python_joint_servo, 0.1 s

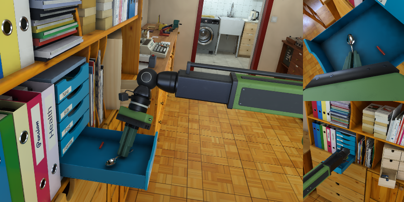R joints 2 147 29 -80 110, 764 92 947, 18 46 -87, 91 -41 -3, 6. Torso joints 669. Camera 609 831 1461, 9 -91 -39, -99 -14 8
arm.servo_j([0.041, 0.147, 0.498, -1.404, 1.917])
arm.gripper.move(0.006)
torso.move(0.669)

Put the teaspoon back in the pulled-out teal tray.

arm.gripper.move(0.003)
